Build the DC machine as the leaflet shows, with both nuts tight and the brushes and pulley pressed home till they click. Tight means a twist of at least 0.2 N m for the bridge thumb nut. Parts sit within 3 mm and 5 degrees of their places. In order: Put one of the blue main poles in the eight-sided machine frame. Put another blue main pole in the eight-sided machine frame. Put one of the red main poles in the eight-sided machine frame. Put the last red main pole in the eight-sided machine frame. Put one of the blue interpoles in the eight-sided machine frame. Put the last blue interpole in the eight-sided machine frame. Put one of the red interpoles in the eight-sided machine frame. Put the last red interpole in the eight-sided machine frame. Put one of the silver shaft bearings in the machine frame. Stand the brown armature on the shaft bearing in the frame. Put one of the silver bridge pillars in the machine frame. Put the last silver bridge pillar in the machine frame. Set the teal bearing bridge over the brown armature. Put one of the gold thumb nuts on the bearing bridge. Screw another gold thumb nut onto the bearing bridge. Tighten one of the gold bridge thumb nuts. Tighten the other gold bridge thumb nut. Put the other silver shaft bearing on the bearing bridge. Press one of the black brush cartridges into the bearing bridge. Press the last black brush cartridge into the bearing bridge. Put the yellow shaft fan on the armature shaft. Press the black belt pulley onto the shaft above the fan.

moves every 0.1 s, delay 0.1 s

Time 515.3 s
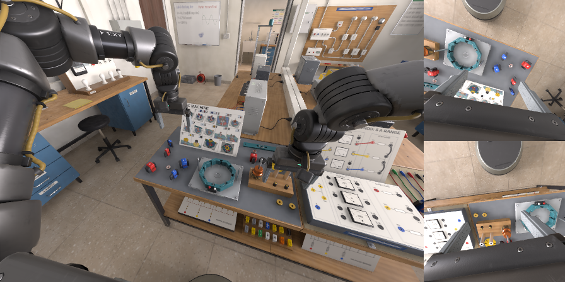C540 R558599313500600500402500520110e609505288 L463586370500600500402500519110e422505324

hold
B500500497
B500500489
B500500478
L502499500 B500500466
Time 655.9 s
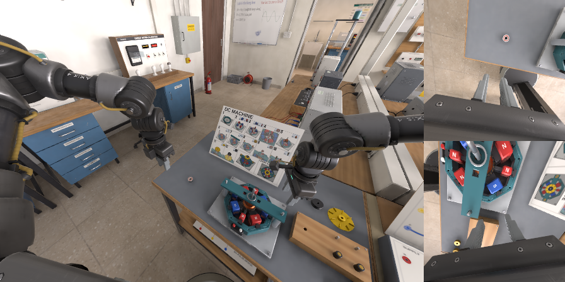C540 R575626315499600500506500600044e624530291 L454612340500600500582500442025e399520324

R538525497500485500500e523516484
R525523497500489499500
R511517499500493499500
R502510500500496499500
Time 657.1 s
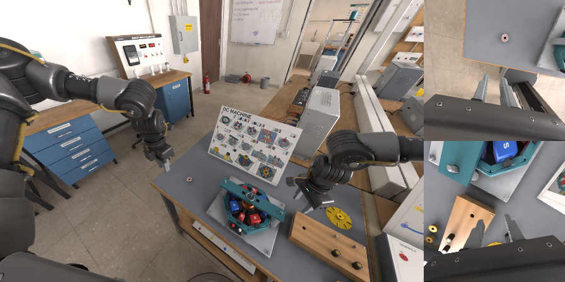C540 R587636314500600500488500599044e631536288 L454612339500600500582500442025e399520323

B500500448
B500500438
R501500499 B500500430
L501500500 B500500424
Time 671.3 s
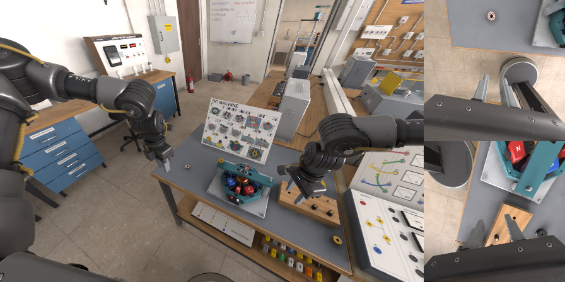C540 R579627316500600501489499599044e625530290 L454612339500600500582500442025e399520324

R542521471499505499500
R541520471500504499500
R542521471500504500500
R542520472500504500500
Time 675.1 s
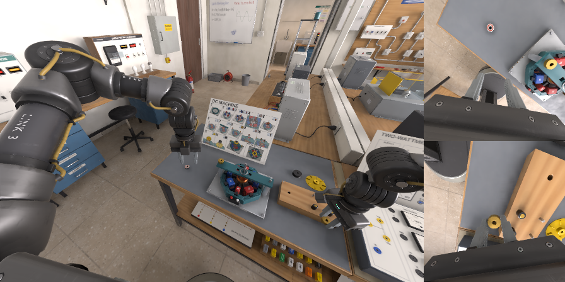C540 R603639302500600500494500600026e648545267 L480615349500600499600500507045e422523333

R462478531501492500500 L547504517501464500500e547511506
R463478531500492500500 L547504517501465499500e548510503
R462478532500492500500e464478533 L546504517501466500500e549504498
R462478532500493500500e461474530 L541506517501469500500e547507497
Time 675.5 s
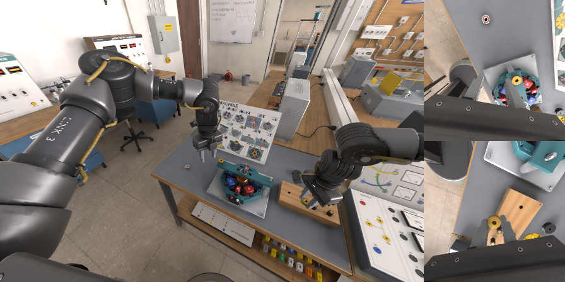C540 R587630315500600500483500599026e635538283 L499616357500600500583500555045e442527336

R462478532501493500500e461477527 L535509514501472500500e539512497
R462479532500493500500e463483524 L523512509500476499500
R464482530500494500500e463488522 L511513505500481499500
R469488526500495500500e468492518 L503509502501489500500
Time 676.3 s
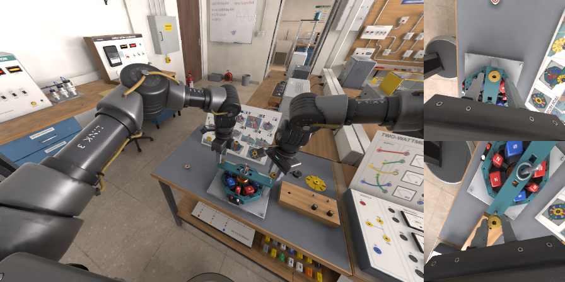C540 R563620335500600500468500595026e608528301 L512622362500600500552500586045e460534335

hold
hold
hold
hold
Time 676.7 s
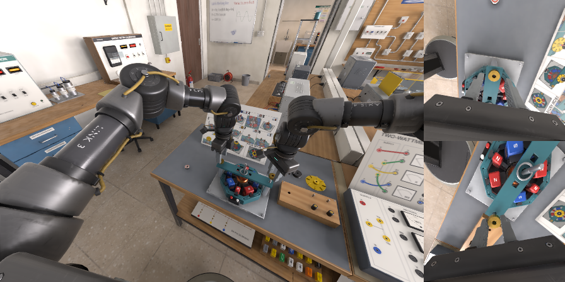C540 R563622336500600500467500595026e608529301 L512622362500600500552500586045e460534335

hold
R500503500 L500504500500491500500
R500506500 L500508500500481499500
R500507500 L500511500499476499500e500508502
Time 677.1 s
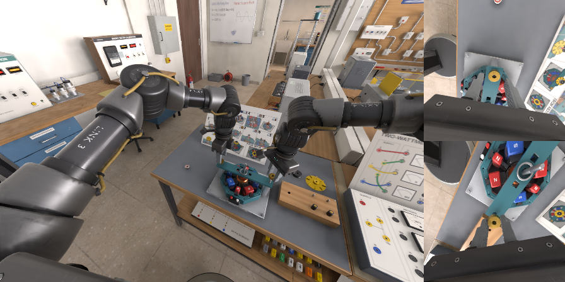C540 R563623336500600500467500595026e608530301 L512623362500600500545500589045e460534335

R500506500 L500511500499477500500e502504500
R500506500 L500510499500485500500e503503500
R500505500 L501509499500494500460
R500505500 L500506500500499500460
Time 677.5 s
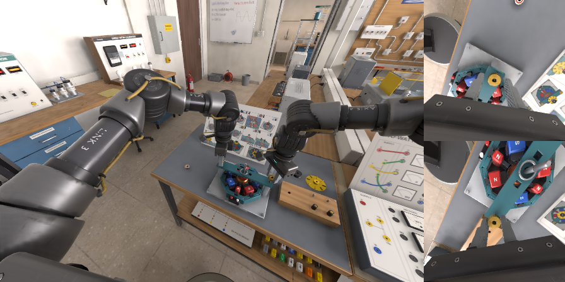C540 R563625336500600500467500595026e608532302 L512627362500600500520500598045e460537336

R499506500 L499503500500500500460
R500507500
R500505500 L500500500500500500471
R500503499
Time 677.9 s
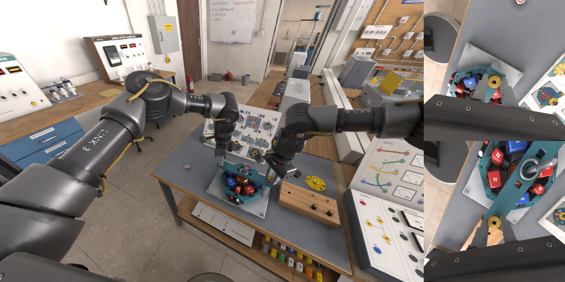C540 R563628336500600500467500595026e608533303 L512629362500600500520500598027e460538336

hold
hold
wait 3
R499501499500503500500 L500501500500504500500
R499501499500521500500 L500502500500523500500
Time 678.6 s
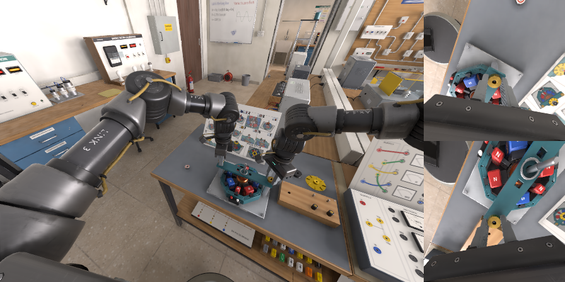C540 R563628336500600500468500595026e608534303 L512629362500600500520500598027e460538336

R499501499500541500500 L500502500500543500500
R499501499500552500500 L500502500500555500500
R499501500500555500500e500499500 L500501500500558499500
R499501500500555501500e498496500 L500501501500558499500
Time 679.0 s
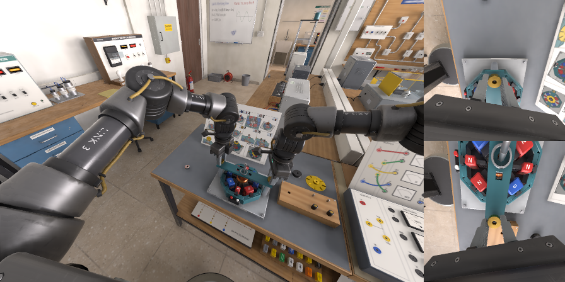C540 R563628336500600500532500595026e608536303 L512629362500600500578500562027e461534335

R499501500500556501500 L500501501500558499500
R499501500500556501500e499499500 L501501501501558500500
R500501500500556500500 L501501501501558500500e502496498
R500500500500554500500 L501501501501557499500e499501501
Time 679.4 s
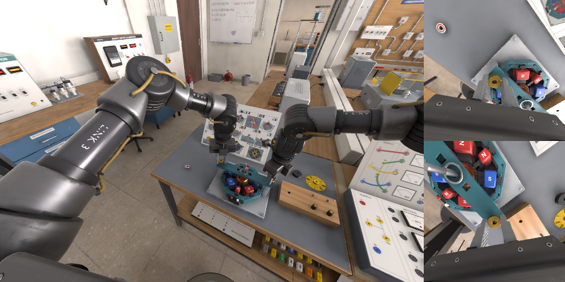C540 R563628336500600500585500552026e608535303 L512629362500600500600500496027e464530334

R500500500500555500500e501501500 L501501501500557499500e498502501
R500500500500555500500e499497500 L502501501500557499500e499502501
R500500500500555500500 L502501501500558499500e499503501
R500500500500554500500e501503500 L502501501500558499500e500500500
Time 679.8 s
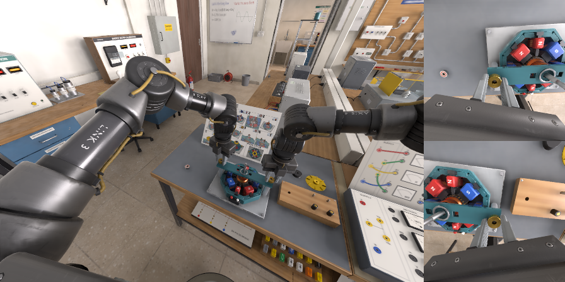C540 R563628336500600500597500478026e608535303 L512629362500600500566500425027e464530333

R500500500500555500500e500498500 L502501500500558499500e500500500
R500500500500555500500 L502501500500558499500e499501501
R500500500500554500500e501501500 L502501500500557499500e499502501
R501500500501555500500e500497499 L502501500500558499500e500502501
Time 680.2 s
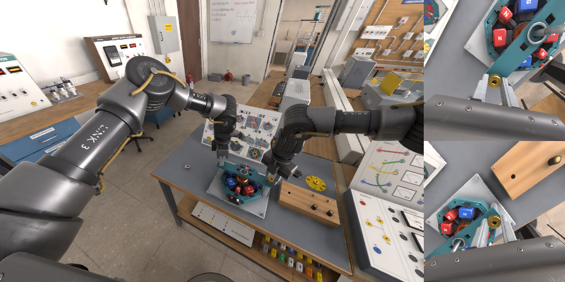C540 R563629336500600500554500416026e608536303 L512629362500600500490500401027e464530333

R501500500501555500500 L502501499500557499500e500500500
R501500500500555500500e502503500 L502501499500557499500e502498499
R501500500500555500500e499498500 L502501499500554500500
R501500500500555500500e499497500 L502501499500535500500
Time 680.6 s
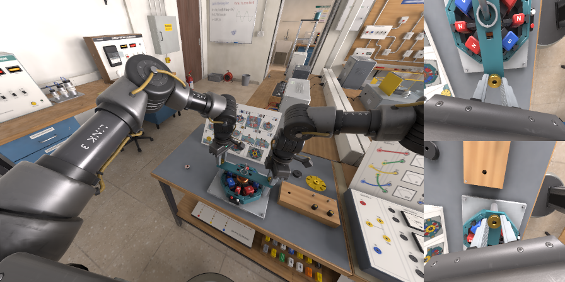C540 R563628336500600500479500402026e609536303 L512629362500600500421500438027e464529333

R501500499500555500500 L502501499500514500500
R501500499500555500500e502500499
R501500499500555500500e500496499
R501500499500555500500
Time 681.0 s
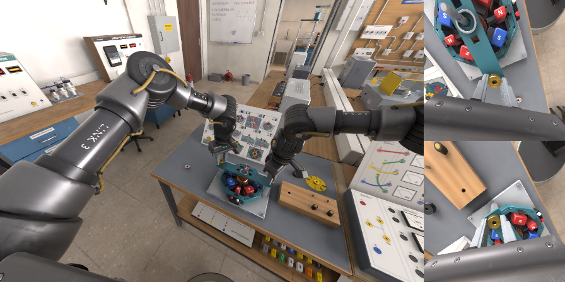C540 R563628336500600500417500445026e608536303 L512629362500600500410500457027e465528332

R500500499500551500500
R500500499500533500500
R500500499500513500500
hold
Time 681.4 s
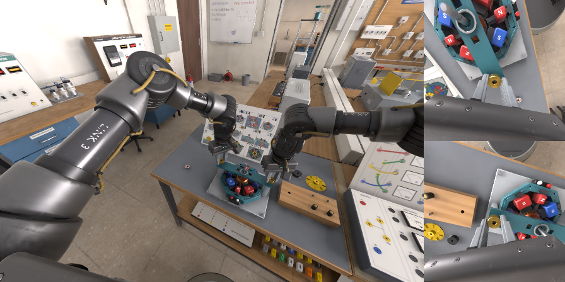C540 R563628336500600500400500500026e609537303 L512629362500600500410500457027e465528332

hold
hold
R500500499500496500510 L502501499500496499510
R500500499500477500506e497493500 L502501499500478499506
R500500499500456500500 L502501499499458500500
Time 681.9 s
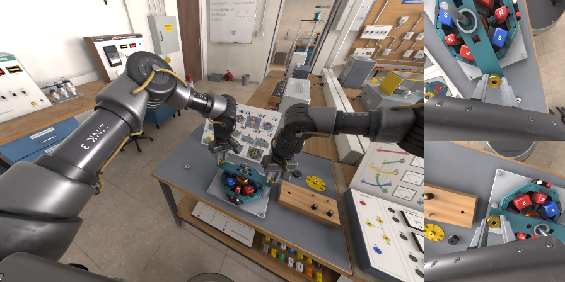C540 R563628336500600500400500497028e609538303 L512629362500600500412500453027e465528332

R500499500500443500500 L501500499499446500500
R500500500500441500500e497490499 L500500500500444500500
R500500500500442500500 L499500500500445500500
R500499500500441500500 L499500500500445500500
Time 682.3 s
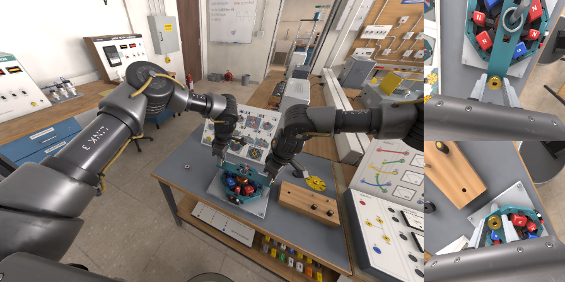C540 R563629336500600500432500427032e607534303 L512629362500600500467500406033e462533334

R500499500500442500500e495488499 L500500500500445500500
R500500500500442500500 L500500500500445500500
R500500500500442500500 L500500500500445500500
R500500499500441500500 L500500499500445500500e500504501
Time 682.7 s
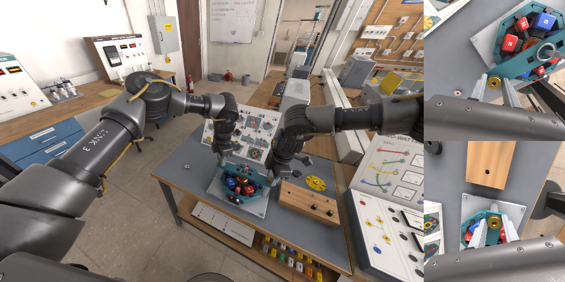C540 R563629336500600500507500400032e605530303 L512629362501600500543499410033e460538336

R500499500500442500500 L500500499500445501500e502498499
R500500499500442500500 L500499499500445501500
R500500500500441500500e498496500 L500500500500444500500e500500500
R500500500500441500500 L500500500500445500500e500499500
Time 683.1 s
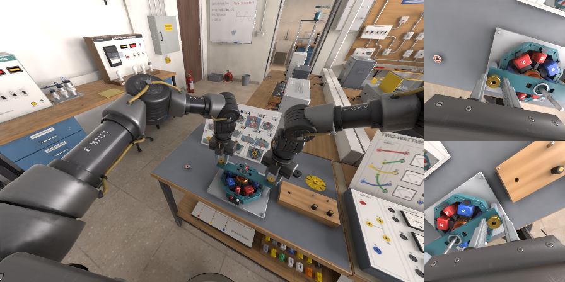C540 R563628336500600500578500438032e603526303 L512629362500600500594500466033e460540337

R500500500500441500500e501501500 L500500500500445500500e501498499
R500500499500441500500 L500500499500445500500e499500500
R500500499500441500500e500499500 L500500500500444500500e500500499
R500499500500442500500e502502500 L500499500500444500500e501499500
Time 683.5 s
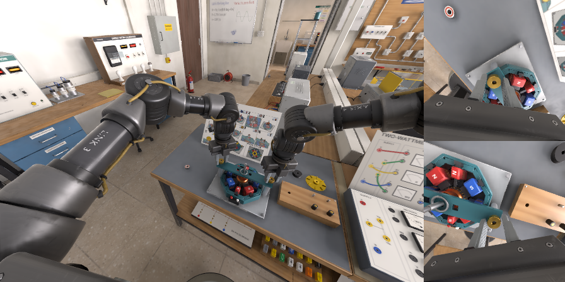C540 R563629336500600500599500516032e603526302 L512629362500600500591500542033e460540336

R499500500500442500500 L499500500499445500500e501500500
R500500500500442500500e499499500 L500500500500446500500e500499500
R500500500500441500500e501501500 L500500500500445500500e500502500
R500500500500442500500 L500500499500445500500e500501500
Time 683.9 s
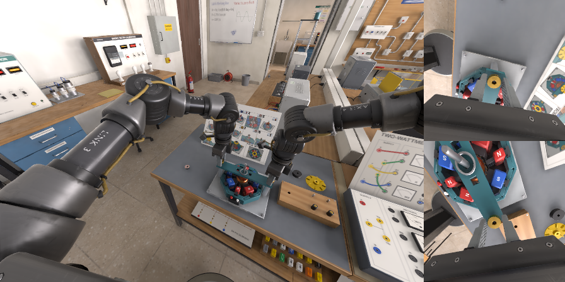C540 R563629336500600500555500584032e603525302 L512629362500600500535500594033e460540336

R500500500500442500500e500501500 L500500500500445500500e500500500
R500499500500442500500 L500500500500445500500e500501500
R500500500500442500500e499498500 L500499500500445500500e500499500
R500500500500445500500 L500500500499445500500e500500500
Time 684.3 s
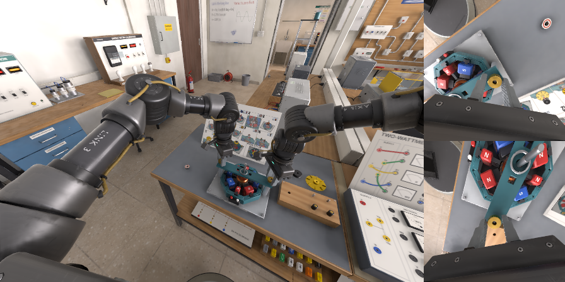C540 R563628336500600500465500594032e603525302 L512629362500600500449500586033e460540336

R500500500500465500500 L500500500499445500500e499500500
R500499500500486499468 L500500499500448500468
L500500499500467500500
R499500500500504500500 L500500500500491500500
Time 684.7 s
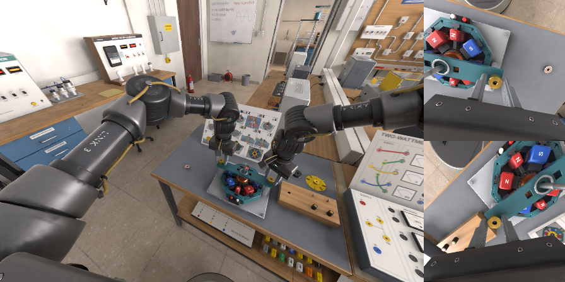C540 R563628336501600500438500578027e601523302 L512629362500600500407500536028e459541337

R500500499500524501500 L501500499500520500500e502492498
R500500499500544501500 L501500499500543500500
R500500499500556500500 L501500499500555500500
R500500500500559500500 L501500499500557499500
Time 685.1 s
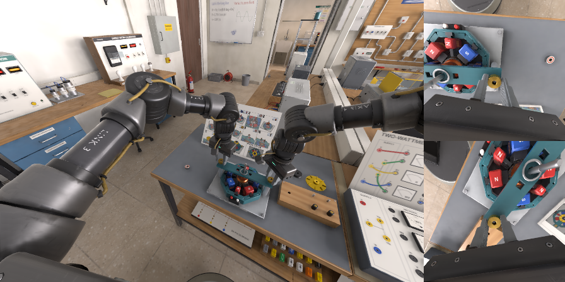C540 R563628336500600500474500597027e603525302 L512629362500600500426500568027e460539336

R500500500500560501500 L501500500500558500500e504487496
R500500500500559501500 L501500500500558500500
R500500500500558500500 L501500500500557500500e507484494
R500500500500559500500 L501500500500557500500e505488495
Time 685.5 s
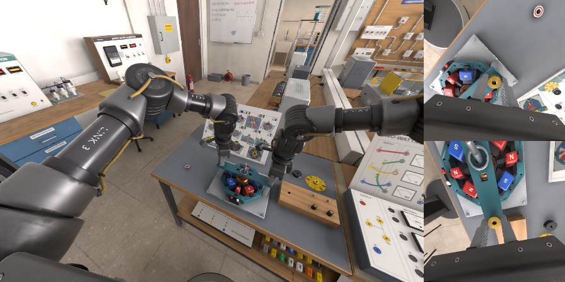C540 R563629336500600500555500584027e606530303 L512629362500600500499500600027e462534335

R500500500500559500500e504507500 L501500500500557500500
R500500500500559500500 L501500500500557500500e501498499
R500500500501558500500 L501500500500557500500e498502501
R500500500500558500500 L501500500500557500500e498502501
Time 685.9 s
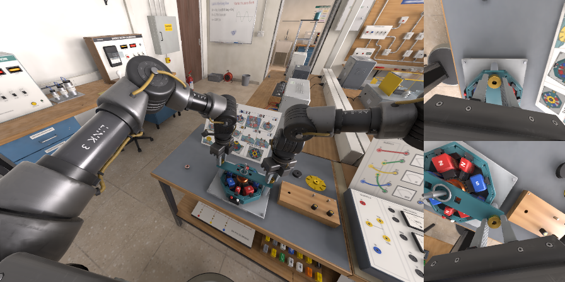C540 R563629336500600500600500506027e608534303 L512629362500600500578500562027e464531333

R500499500500559500500e501503500 L501500500500557499500e500499500
R500499500500559500500e499499500 L501500500500556499500e499500500
R500499500500559500500 L501500500500557500500e500501500
R500499500500558500500e500499500 L501500500500557500500e500501500
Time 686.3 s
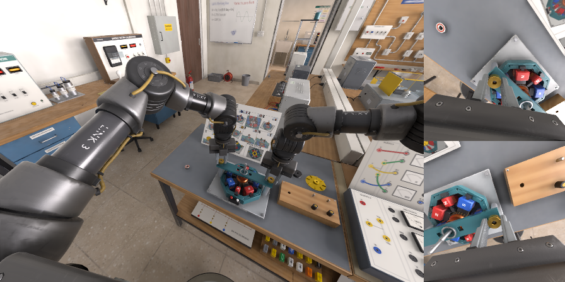C540 R563628336500600500578500438027e608535303 L512629362500600500600500497027e464530333

R500499500501559500500e499497500 L501500500500557499500e498501501
R500499500501559500500 L501500500500557499500e499499500
R500499500500558500500e500500500 L501499500500556499500e500499500
R501499500500559500500e500498500 L502499500500557499500e500501500
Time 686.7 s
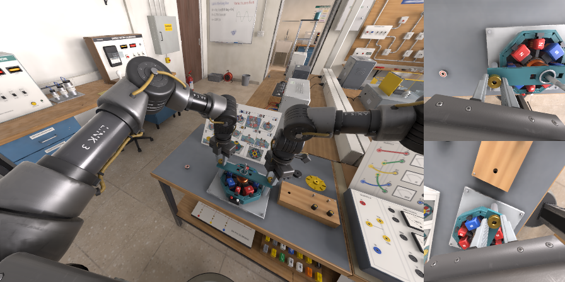C540 R563629336500600500507500400027e608536303 L512629362500600500567500426027e464530333

R501499500500559500500 L502499500500557499500e498502501
R500499500500559500500e501499500 L502499500500557499500e499500500
R500499499500558500500e499497500 L502499500500557499500e499500500
R500499499500559500500 L502499500500558499500e499499500
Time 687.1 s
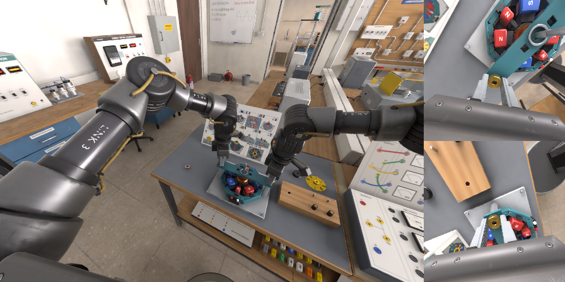C540 R563629336500600500431500428027e608536303 L512629362500600500492500400027e464530333

R500499499500558500500 L502499500500556499500e498499500
R500499499501555500500 L501499500500556499500e499501501
R500499499501536500500 L501499499500557500500
R500499499500514500500 L501499499500553500500
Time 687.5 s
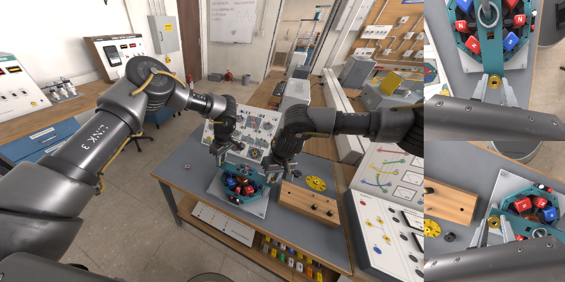C540 R563629336500600500400500501027e609538303 L512629362500600500417500444027e464530333

L501499499500535500500
L501499499500515500500
hold
hold
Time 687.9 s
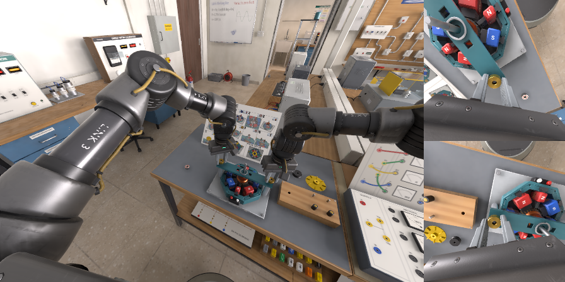C540 R563629336500600500400500503027e609538303 L512629362500600500404500473027e465528332

hold
hold
hold
R500498498
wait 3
R500498498500497500510 L501499499500496500510
R500498498500477500505 L501499499500477500505
R500498498500455500500e497490499 L501499499500456500500
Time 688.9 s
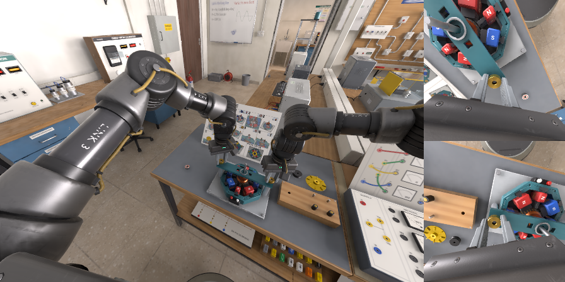C540 R563629335500600500400500502027e609538303 L512629361500600500404500472027e465528332

R500499499500444500500 L501499500500444500500
R500499500500442500500 L500500501500442500500
R500500501500442500500 L499501501500443500500
R500500501500441499500e495489500 L499500500500443500500
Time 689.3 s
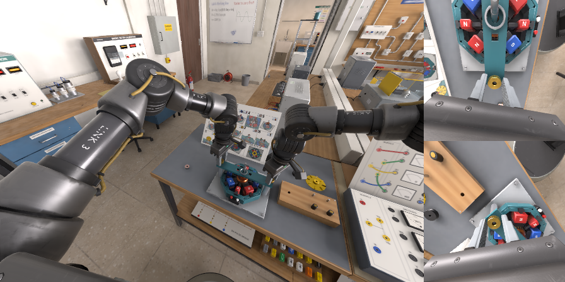C540 R563628335500600500423500436032e608535303 L512629362500600500444500417032e463532334

R500500500500441499500 L500500499500443500500
R500499499500441500500e493488500 L500499499500443500500
R500500499499442500500 L499500500500443500500
R500499500500442500500 L500500500500444500500e499505501
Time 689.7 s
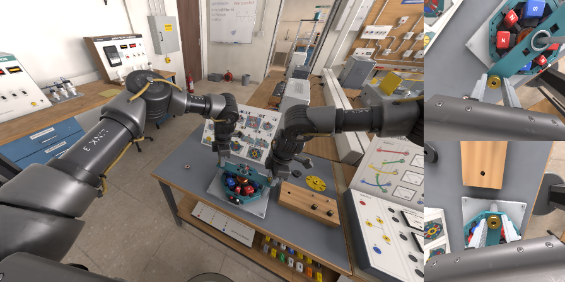C540 R563628335500600500496500400032e606531303 L512629362500600500522500402032e460538336

R500500500500442500500 L500500500500444500500e501500500
R500499500500441500500 L500499500500443500500e501500500
R500500499500441500500 L500499499500443500500e500499500
R500500500500441500500e499497499 L500501500500443500500e501501500
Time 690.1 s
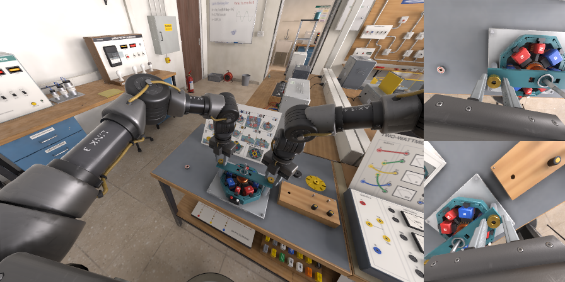C540 R563628335500600500570500429032e604527302 L512629362500600500585500448032e460540336

R500500500500441500500 L500500500500443500500e501500500
R501500500500441500500e499499500 L501500500500443500500e501500500
R500499500500442500500e502502500 L500500500500444500500e500500500
R499500500500441500500 L500500499500443500500e499500500
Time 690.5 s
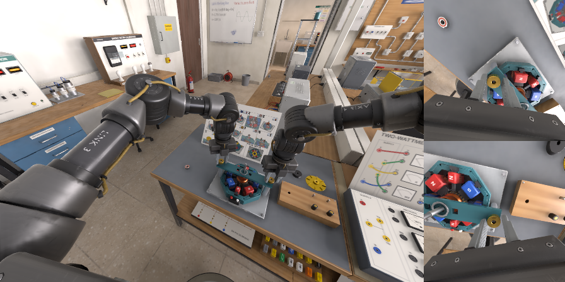C540 R563628335500600500599500515032e603525302 L512629362500600500594500535032e460540336

R500500500500442500500e500500500 L499500499499443500500e500500500
R500500500500441500500e501500500 L500499500499442500500e501500499
R500500500500441500500 L500500500500443500500e500500500
R500500499500442500500e501501500 L500500500500444500500e500501500
